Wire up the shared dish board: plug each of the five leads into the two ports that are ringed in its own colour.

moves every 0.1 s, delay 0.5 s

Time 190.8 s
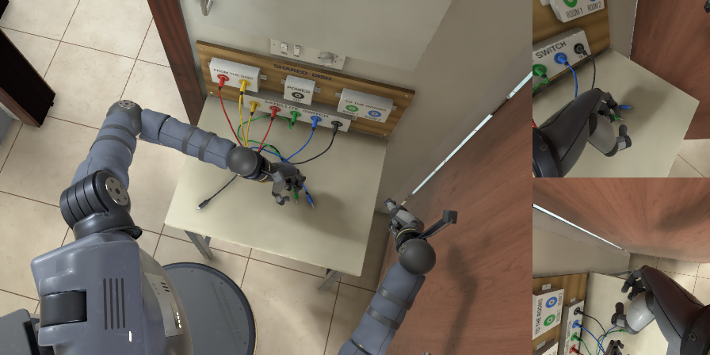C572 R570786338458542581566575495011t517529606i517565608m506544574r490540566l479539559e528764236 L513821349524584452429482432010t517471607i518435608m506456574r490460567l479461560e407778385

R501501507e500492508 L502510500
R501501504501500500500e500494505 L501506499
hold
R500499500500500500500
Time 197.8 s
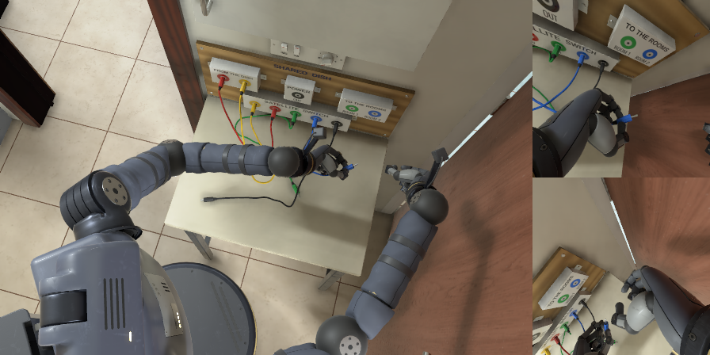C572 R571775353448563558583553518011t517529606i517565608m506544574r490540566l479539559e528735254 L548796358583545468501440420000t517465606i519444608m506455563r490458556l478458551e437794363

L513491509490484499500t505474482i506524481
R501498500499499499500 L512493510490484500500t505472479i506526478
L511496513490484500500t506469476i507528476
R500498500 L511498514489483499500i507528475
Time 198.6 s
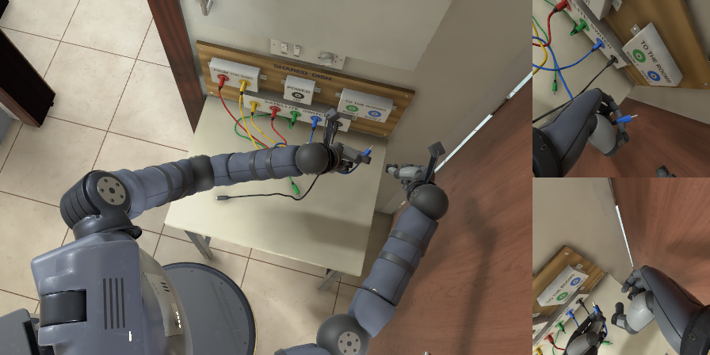C572 R571773353449568553585549519011t517529606i517565608m506544574r490540566l479539559e528732255 L559787365593538497531420450000t516464606i519445607m506455563r490457556l478458551e456790353

R500499500500499500500 L506506516491485499500e514494486
L505506516493488499500e514496483
L504506513496493500500e510496490
L504504512498497500500
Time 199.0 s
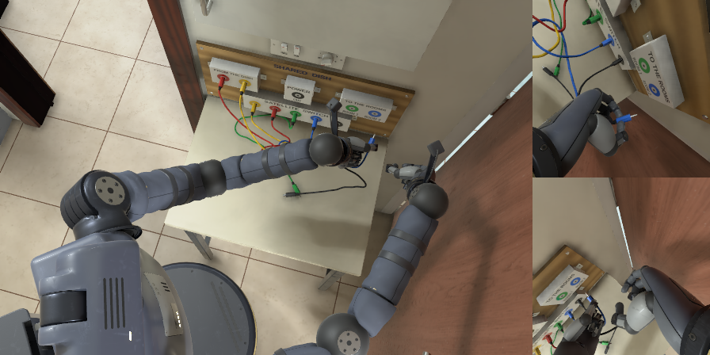C572 R571773353450568553586548519011t517529606i517565608m506544574r490540566l479539559e528732255 L562787372592537513540413471000t516463606i519444608m506455563r490457556l478458551e462786349

L503502509
L501501505
L500501502
hold
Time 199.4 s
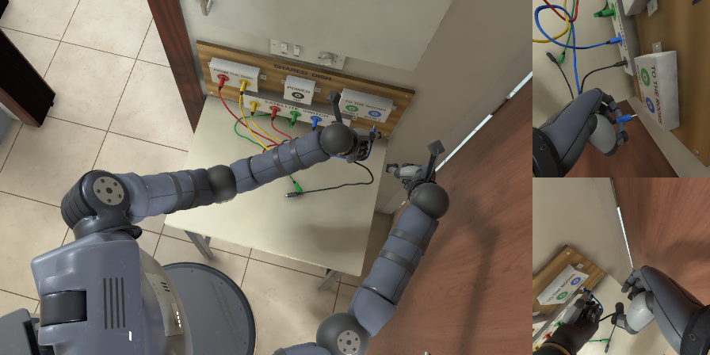C572 R571772353449568553585548520011t517529606i517565608m506544574r490540566l479539559e528732255 L565790380588539526543410490000t516463606i519444608m506455563r490457556l478458551e467784344

hold
L501500500
hold
hold
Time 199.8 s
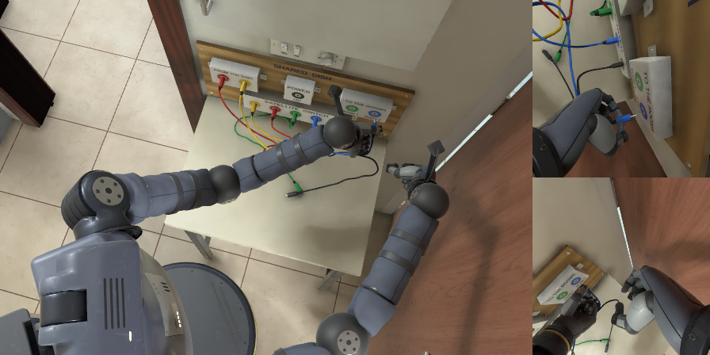C572 R571772353449568553585548520011t517529606i517565608m506544574r490540566l479539559e528731255 L565791383588539526543410491000t516463606i519444608m506455563r490457556l478458551e468784345

hold
hold
hold
hold
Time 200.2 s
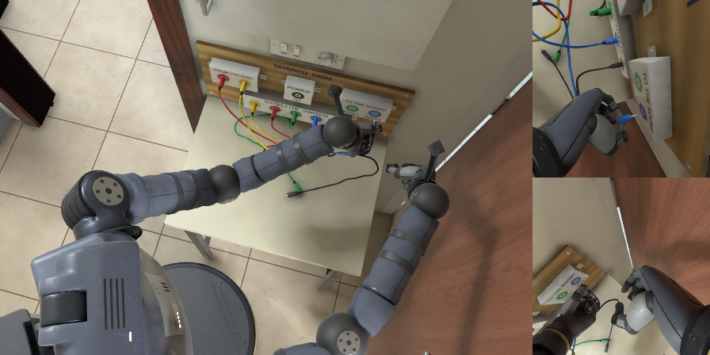C572 R571772353449568553585548520011t517529606i517565608m506544574r490540566l479539559e528732255 L566791383588539526543410491000t516463606i519444608m506455563r490457556l478458551e468783345

hold
L500500501499498501500
L499499503499496501500
L500499505499496500500
L501499507
L502499507
L502499506500499501500
L501500504
L501500503
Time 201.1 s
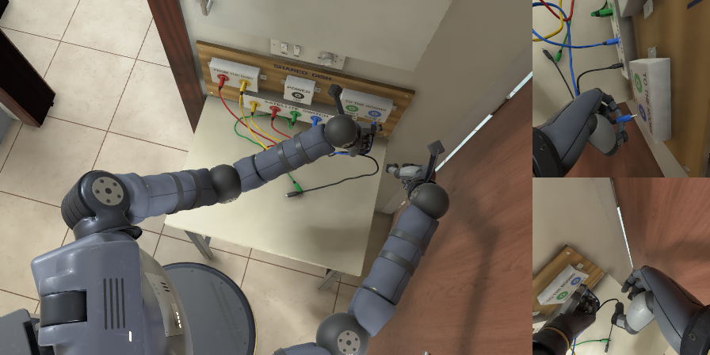C572 R571772353449568553585548520011t517529606i517565608m506544574r490540566l479539559e528732255 L565791384587540529544410493000t516463606i519444608m506455563r490457556l478458551e468783345

hold
hold
hold
L499499502
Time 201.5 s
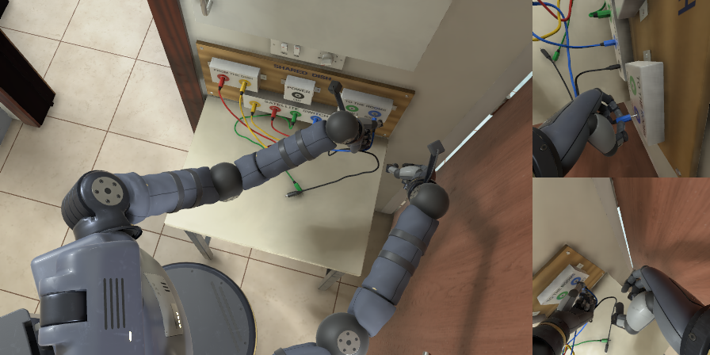C572 R571772353449568553585548520011t517529606i517565608m506544574r490540566l479539559e528732255 L566791387586541530544411494000t516463606i519443608m506455563r490457556l478458551e469781346

L497497503499499499500
L495496503
L496496504499499500500e501500497
R499499500 L498497505498497500500e505496495
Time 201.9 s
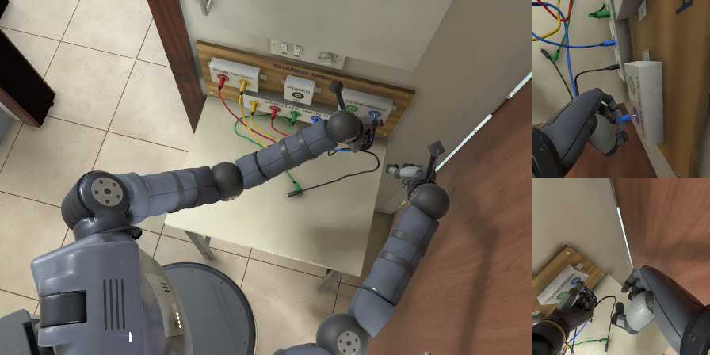C572 R571772352449568553585548520011t517529606i517565608m506544574r490540566l479539559e528732255 L566791387586541530544411494000t516463606i519443608m506455563r490457556l478458551e470781346

R499499500500500499500 L500497507498495501500e508493494
L500497508498494501500e509492495
L500497509498494501500e509492495
L500498509497495501500e508492498
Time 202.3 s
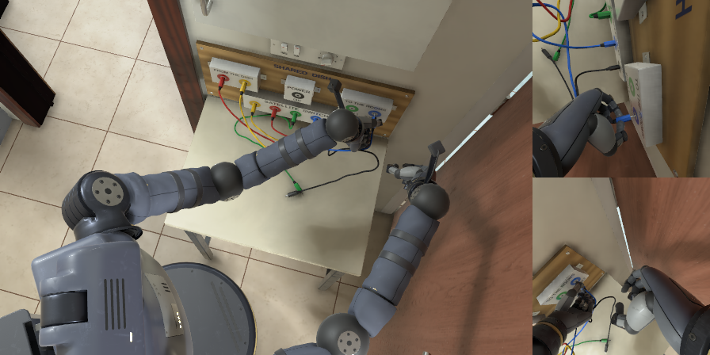C572 R571772352449568553585548520011t517529606i517565608m506544574r490540566l479539559e528732255 L565791387586541530544410496000t515462606i519443608m506455563r490457556l478458551e469781345

L501497511497497501500e507491501
L501498513e504492504
L501498514
L501499515
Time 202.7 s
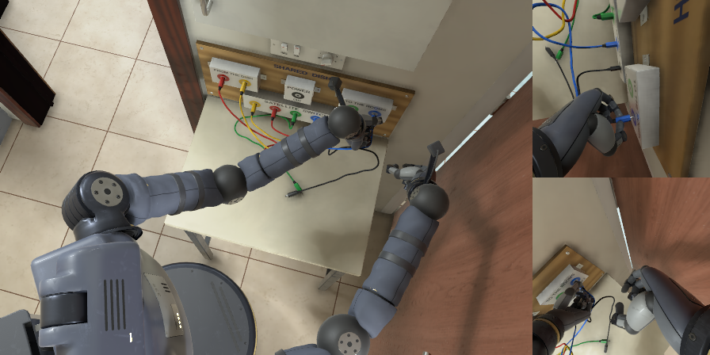C572 R571772352450568553586547520011t517529606i517565608m506544574r490540566l479539559e528731255 L566790388584543533545411501000t514462606i518442608m506455563r490457556l478458551e473779343

L502499516
L503499517
L503500516
L502500513
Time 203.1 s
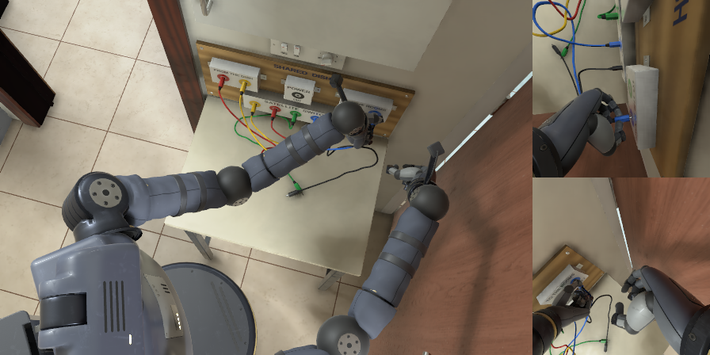C572 R571772352450568553586547520011t517529606i517565608m506544574r490540566l479539559e528731255 L566790390583546533546412506000t513461605i518442607m506455563r490457556l478458551e475776343

L501500510t511474480
L500500508
L500500506
L499500504
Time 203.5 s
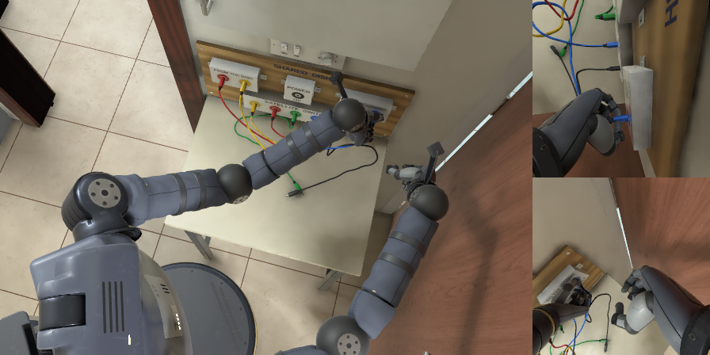C572 R571772352450568553586547520011t517529606i517565608m506544574r490540566l479539559e528731255 L566790391582546533547412506000t512460604i518441607m506455563r490457556l478458551e475775344

L499500504
L499500504
hold
hold
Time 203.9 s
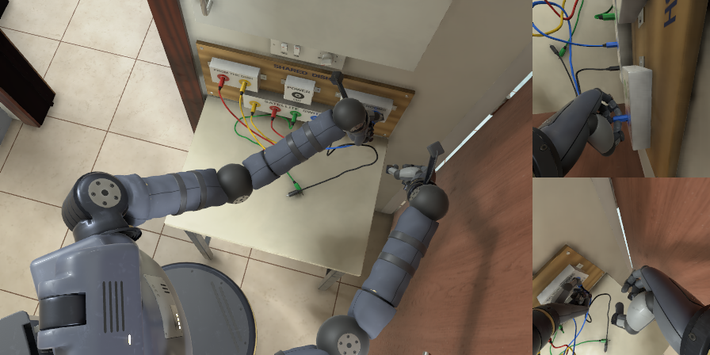C572 R571772352450568553586547520011t517529606i517565608m506544574r490540566l479539559e528731255 L566790391582545534546412506000t511460604i518441607m506455563r489457556l478458551e475776343

L499500502t510476481i507530478
L499500501t508487493i504519489m500501504r500502503l500500502
R500499500 L498499501t506502501i500502498m500500507r501504505l501503505
Lt505510502i499493500m500501510r501502509l501502507
Lt505510502i499492500r500501508
R500500499 L499498499500499500500t503509501i499493500m500501504r500499505l500500504
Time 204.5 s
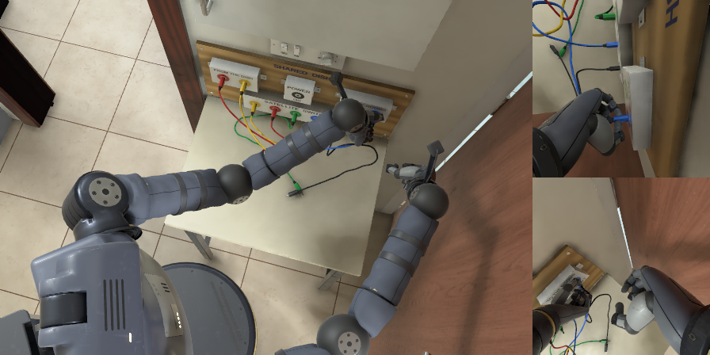C572 R571772352450568553586547520011t517529606i517565608m506544574r490540566l479539559e528731255 L566790391582545534546411506000t512460604i519441607m506455563r489457556l478458551e475776343

R499501496499499500500 L495493494500500500500t501503500i500498500m500500501r500500504
R498502493 L491487490501502500500i500501500r500499503
R498502491500498499500 L486481486503507500500e492510501
R498502489500498499500 L483478484505513501500t499499500
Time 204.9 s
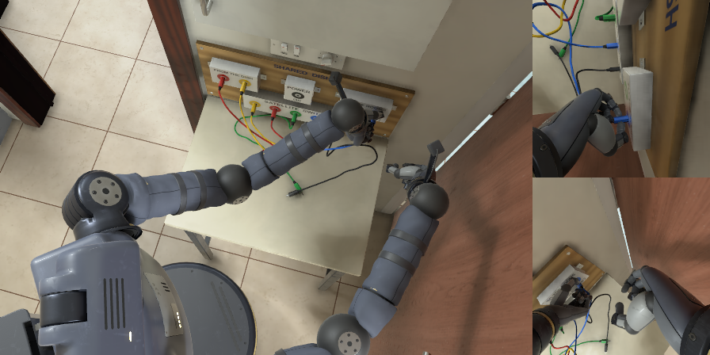C572 R571772353450568553586547520011t517529606i517565608m506544574r490540566l479539559e528731255 L566789391582545534546411506007t517469606i518436607m506457573r490460564l479461558e474776343

R496502486500497499500 L481479482506517501500r500500499
R496503485500497499500 L481481480506518501500r500500498
R497503483500497498500 L482484478506518501500
R497503482499496498500 L483487475506519501500
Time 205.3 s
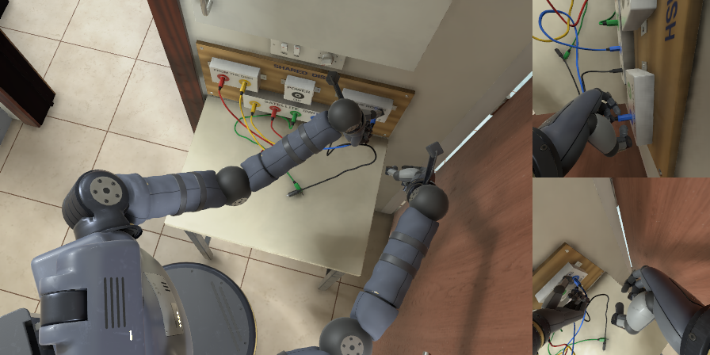C572 R570773350449569551586547521011t517529606i517565608m506544574r490540566l479539559e530732251 L562784388584544531546411502011t518472607i517435608m506457574r490459568l478461560e473779342

R496504480499496499500 L484491472506519501500
R495504479499495499500 L485494472506518501500e488510502
R495504478500495498500 L485497471506518501500e486510507
R496504478500495498500 L485498471506519501500e483508515
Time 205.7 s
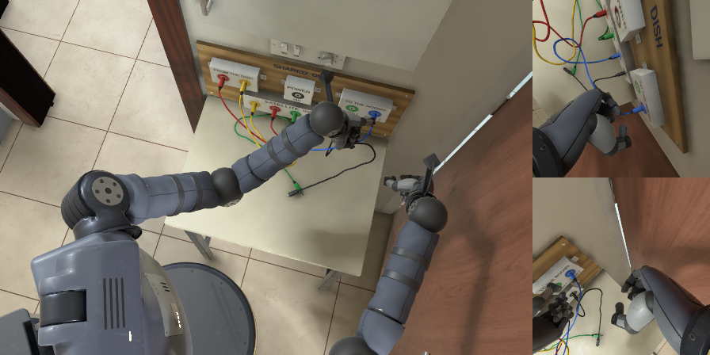C572 R569774344449570549586545525011t517529606i517565608m506544574r490540566l479539559e534733242 L554776378589544513545413483010t517471607i517435608m506457574r490459567l478461560e468784343

R496504478499495498500 L485500471506519501500e481505522
R495503479499495498500 L485502472506519501500e480502525
R495504478499495498500 L485504472506519501500e481502522
R495505478500496498500 L485505472506519501500e484504514
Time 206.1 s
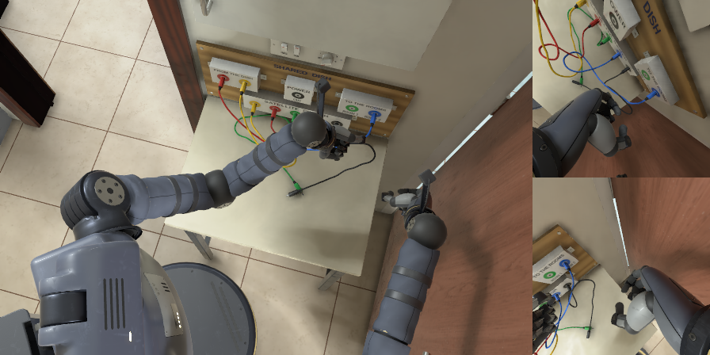C572 R567776335447572545585543530011t517529606i517565608m506544574r490540566l479539559e537735232 L548773365589545493539416463010t517471607i517435608m506457574r490459566l478461560e463788344

R496505478500496498500e501500477 L484507471506519501500e486506506
R496504478499495498500 L484508472505518501500e487507503
R496503478499495498500 L485509473505518501500
R495504478499495499500 L485509474506519501500
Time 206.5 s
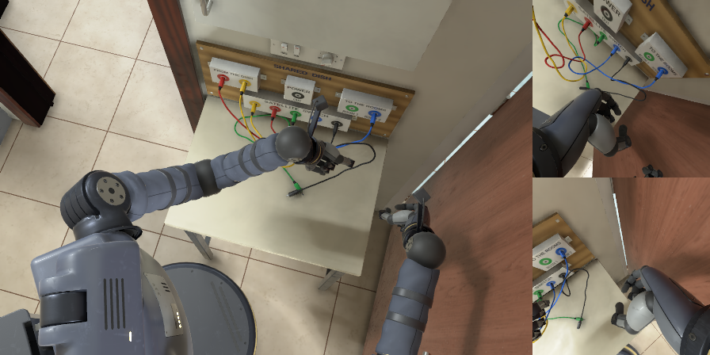C572 R565777325447574541584541536011t517529606i517565608m506544574r490540566l479539559e538736222 L541774352584548473528421446010t517471607i517435608m506457574r490459566l478461560e455790353

R495504479500495499500 L485509473506519501500e487499513
R495503479500495498500 L485509472506519501500e486492524
R496503481499496498500 L484509473506518501500e488488527
R496503482499496498500 L484509473506518501500e491487525
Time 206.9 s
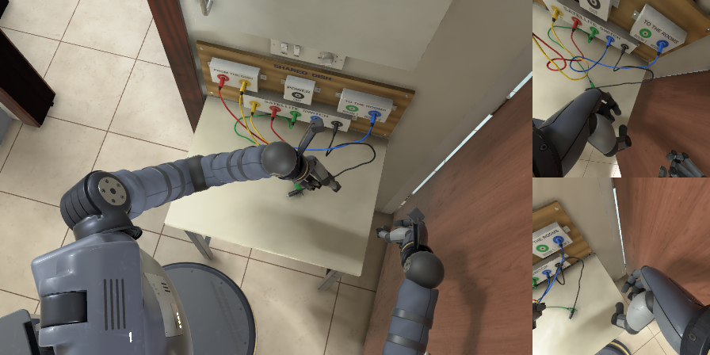C572 R563780316447576537583538541011t517529606i517565608m506544574r490540566l479539559e538736212 L534778339573552456512426434010t517471607i517435608m506457574r490459566l478461560e449793355

R496504483499496499500 L485510473506519501500e495491516
R497503483500497499500 L485509473506519501500e497497506
R497503486500497499500 L486509474506517501500e499500500
R498502489 L487508475505516501500e501500499
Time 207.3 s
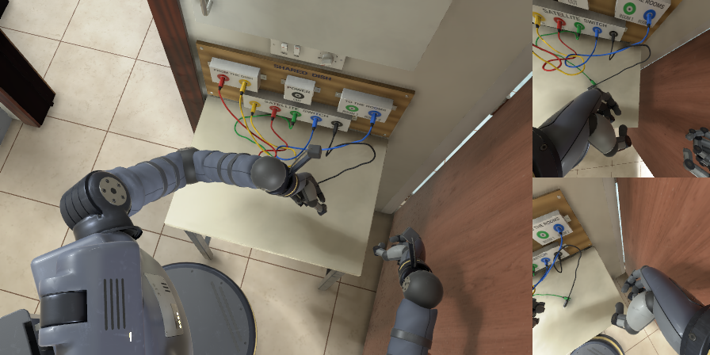C572 R561781307447578533581536546011t517529606i517565608m506544574r490540566l479539559e538737204 L527782327558558443494433426010t517471607i517435608m506457574r490459566l478461560e444791363

R498502491500498499500 L489507479504513501500
R498501492 L491505484503510500500
R499500495 L495503491
hold
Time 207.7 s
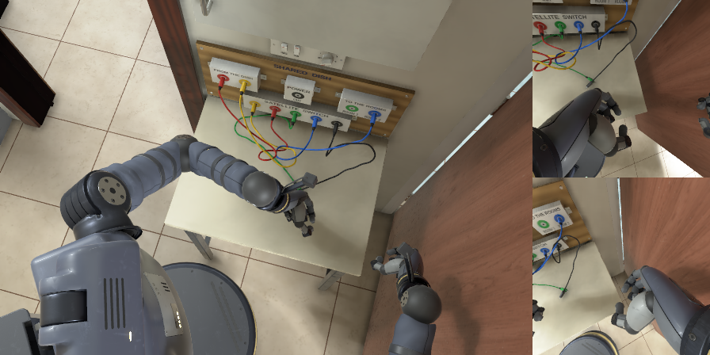C572 R560783299447579530579535550011t517529606i517565608m506544574r490540566l479539559e536738197 L520786315541564435474440424010t517471607i517435608m506457574r490459566l478461560e442788367

R500500500
R500501500499499500500
hold
R500500500500500500500
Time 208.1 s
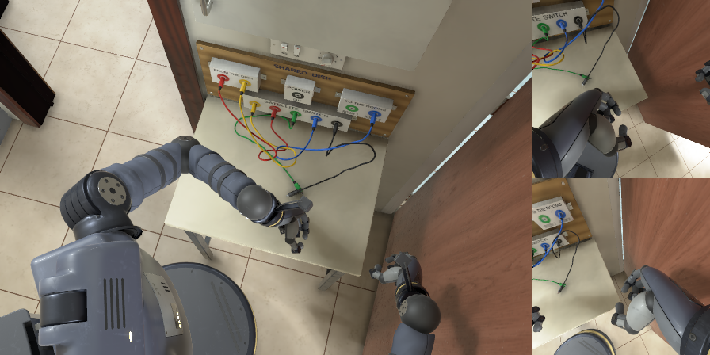C572 R559783296447580529579534551011t517529606i517565608m506544574r490540566l479539559e536738194 L515789308531567433464443426010t517471607i517435608m506457574r490459566l478461560e443789366

R500499500 B500500501
B500500508
B500500522
R499500502 B500500538
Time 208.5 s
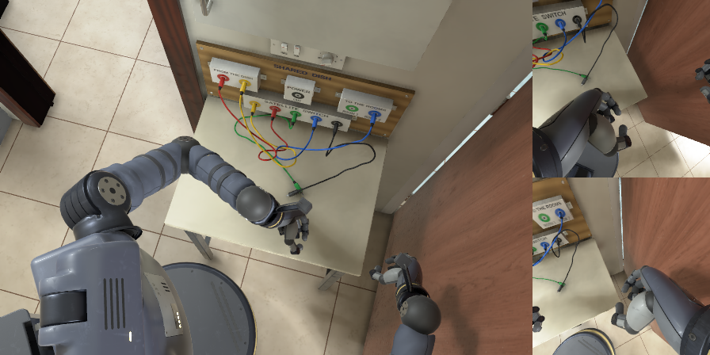C572 R559783296446580528578535551011t517529606i517565608m506544574r490540566l479539559e536738195 L515789308531567433464443426010t517471607i517435608m506457574r490459566l478461560e443789366

L499500502 B500500552
B500500562
R499500501 B500500569
L499499500 B500500572
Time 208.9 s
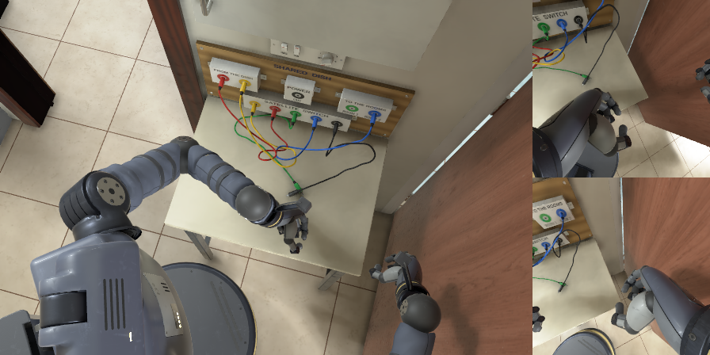C572 R559783299446580527577535553011t517529606i517565608m506544574r490540566l479539559e537738197 L514789310533567434466443425010t517471607i517435608m506457574r490459566l478461560e440789366

B500500571
B500500566
L500500500 B500500558
B500500548
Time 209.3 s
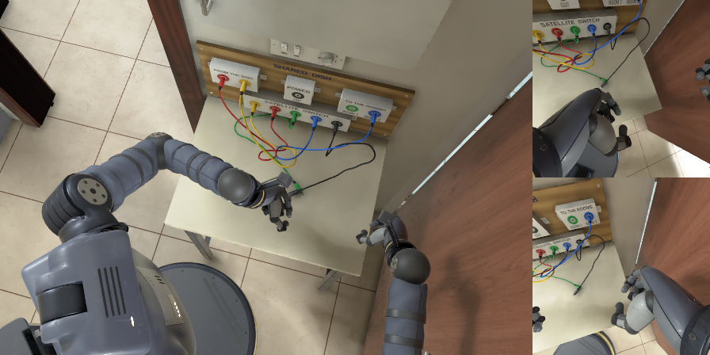C572 R549783324442580517567535566011t517529606i517565608m506544574r490540566l479539559e546738220 L504789327544567440479443420010t517471607i517435608m506457574r490459566l478461560e421789369

B500500534
L501500499 B500500518
hold
R502500498 L502500498
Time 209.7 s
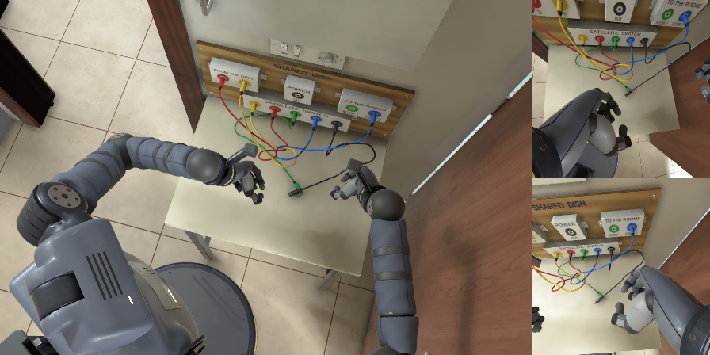C572 R533783349440580505552535578011t517529606i517565608m506544574r490540566l479539559e552738246 L488789343555567450495443418010t517471607i517435608m506457574r490459566l478461560e399789367

hold
hold
hold
R499503498501497499500
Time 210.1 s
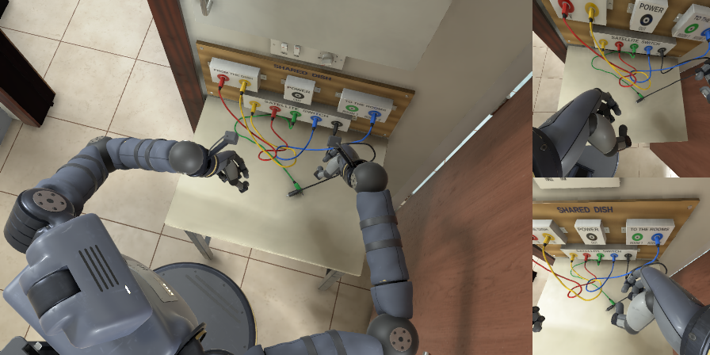C572 R527783356440580501547535581011t517529606i517565608m506544574r490540566l479539559e552738255 L483789347558567454501443418010t517471607i517435608m506457574r490459566l478461560e392789366

R499507496502494499500
R499511494503490498500
R499514494504487497500
R498516493505485497500
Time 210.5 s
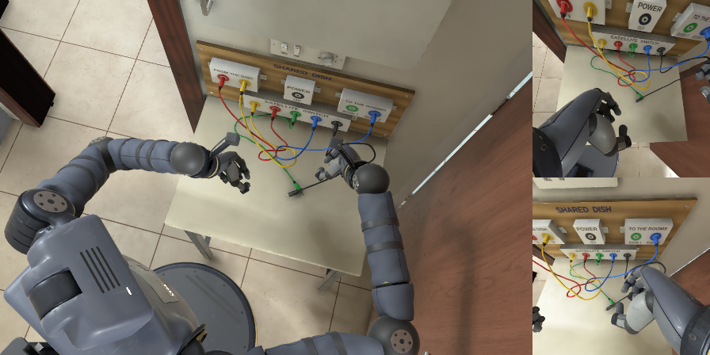C572 R528783356440580501547535581011t517529606i517565608m506544574r490540566l479539559e552738254 L483789347558567454501443418010t517471607i517435608m506457574r490459566l478461560e392789366

R497517493506484497500
R496517494506484497500
R496518494506483496500
R496519495505483496500
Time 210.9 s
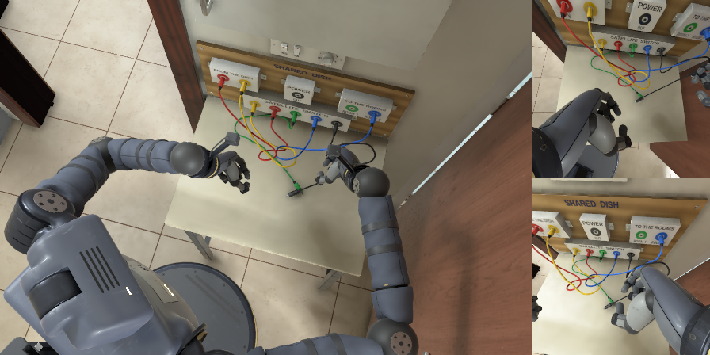C572 R527788354442582496537530588011t517529606i517565608m506544574r490540566l479539559e552741253 L483789347558567454501443418010t517471607i517435608m506457574r490459566l478461560e392789366

R496519496505483496500
R496519497506483497500
R495520498506484497500
R495520499506484496500e496509506
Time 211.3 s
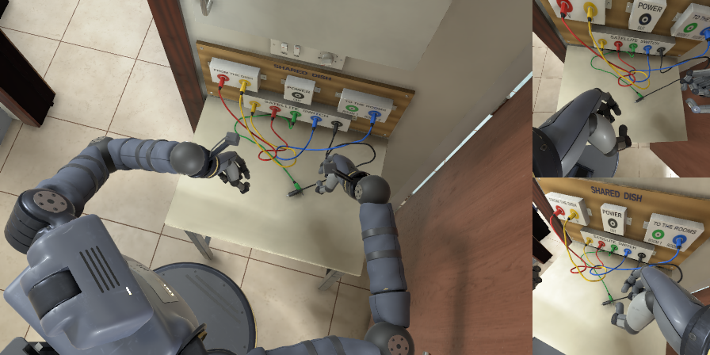C572 R526796350449586489512519597011t517529606i517565608m506544574r490540566l479539559e551746252 L483789347558567454501443418010t517471607i517435608m506457574r490459566l478461560e392789366

R495520500506483496500
R494522502505483497500
R494523503505484497500
R494524506506484496500
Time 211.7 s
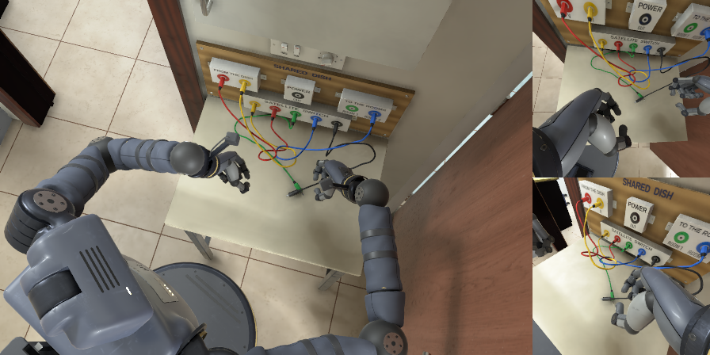C572 R525804349456589485492512599011t517529606i517565608m506544574r490540566l479539559e550752253 L483789347558567454501443418010t517471607i517435608m506457574r490459566l478461560e392789366

R494526507506484496500
R494527509505486497500
R495526511504489497500
R497521509502493498500
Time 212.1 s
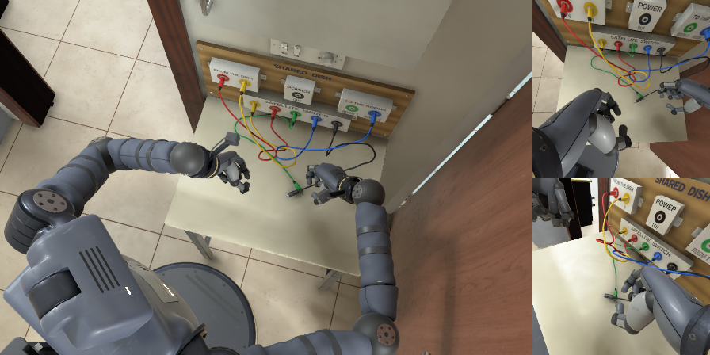C572 R523813350464592483468505595011t517529606i517565608m506544574r490540566l479539559e547757258 L483789347558567454501443418010t517471607i517435608m506457574r490459566l478461560e392789366

R499514506501496499500
R501508503
R501504502
R500502501
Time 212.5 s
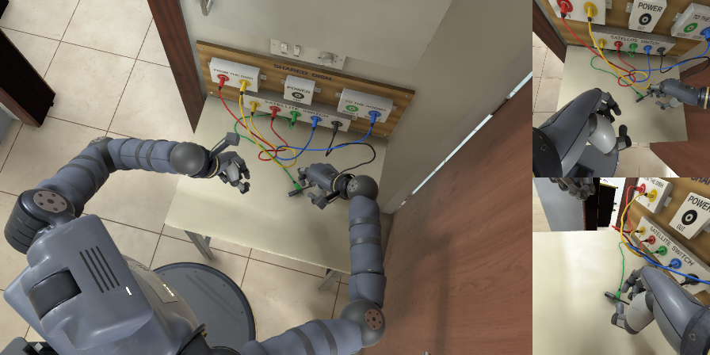C572 R521825353472595483449501586011t517529606i517565608m506544574r490540566l479539559e542764265 L483789347558567454501443418010t517471607i517435608m506457574r490459566l478461560e392789366

hold
R500500500
hold
hold
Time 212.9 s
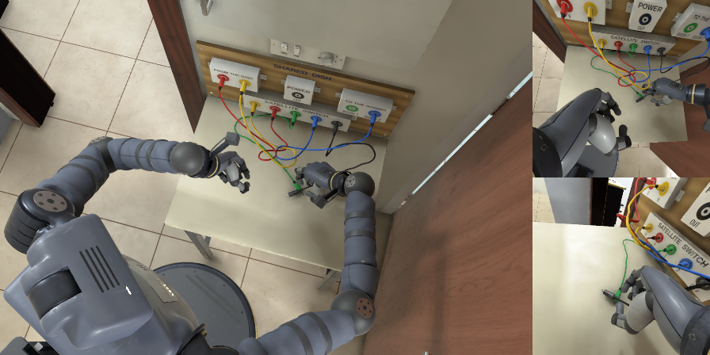C572 R521829355474595483446500584011t517529606i517565608m506544574r490540566l479539559e539766269 L483789347558567454501443418010t517471607i517435608m506457574r490459566l478461560e392789366

hold
R496503500
R491508500501500499500
R488513499e499504498
R489515499501501499500
R491515500
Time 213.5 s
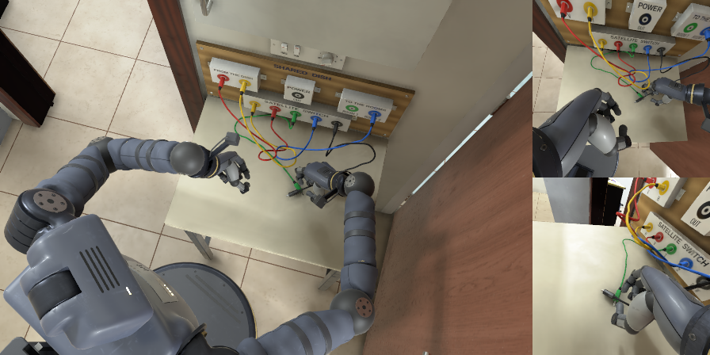C572 R521830355474595483446500584011t517529606i517565608m506544574r490540566l479539559e539766269 L483789347558567454501443418010t517471607i517435608m506457574r490459566l478461560e392789366

R494515500
R497512500500500499500
R499508500
hold
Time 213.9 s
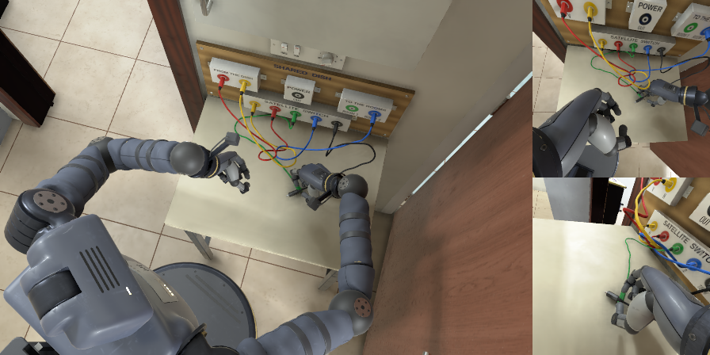C572 R517834355475596484447500585011t517529606i517565608m506544574r490540566l479539559e538767268 L483789347558567454501443418010t517471607i517435608m506457574r490459566l478461560e392789366

hold
R500500500
hold
Rt500504500i500496500
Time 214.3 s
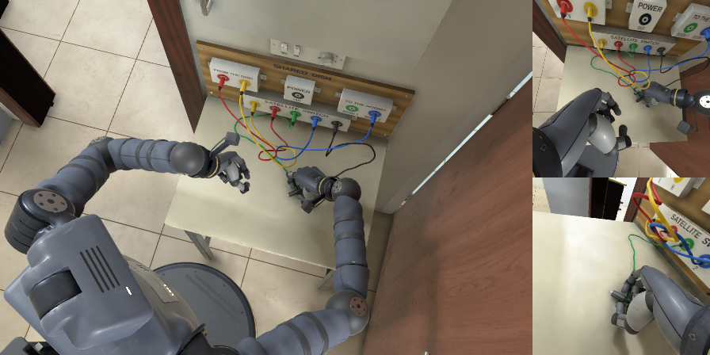C572 R515839355476596484447500585011t517529606i517565608m506544574r490540565l479539559e536770269 L483789347558567454501443418010t517471607i517435608m506457574r490459566l478461560e392789366

Rt500505500i500495500
R500501500
Ri500495500
Rt500501500i500495500
Ri501495500
Rt501510494i502489493m500500499r500500499l500500499
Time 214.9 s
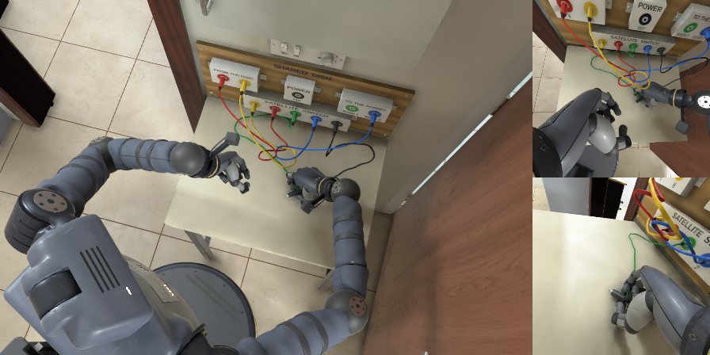C572 R515840355476596485447500585005t517533607i518562608m506544574r490540565l479539559e536770269 L483789347558567454501443418010t517471607i517435608m506457574r490459566l478461560e392789366

Rt503523485i505478484m500500497r500500497l500500497
Rt505531476i507473475
Rt505529478i507474478m500500497r500500497l501500497
Rt505529479m500500497r500500497l501501498
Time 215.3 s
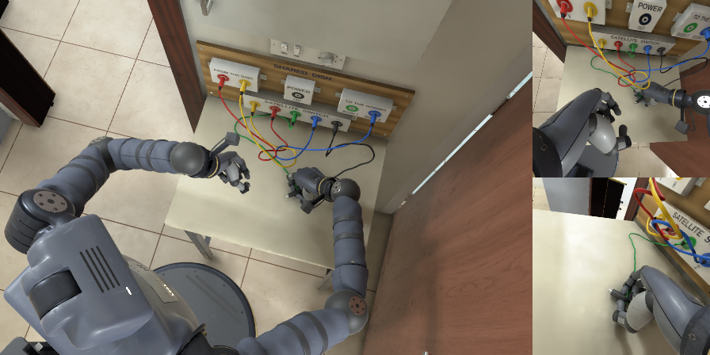C572 R515840355476596485447500585003t517533607i518558609m506544574r490540565l479539559e536770269 L483789347558567454501443418010t517471607i517435608m506457574r490459566l478461560e392789366

Ri507473478m500500497l501501498
Rm500500497r500500497l500500498
hold
Ri507471476m500500497r499501497l500500498
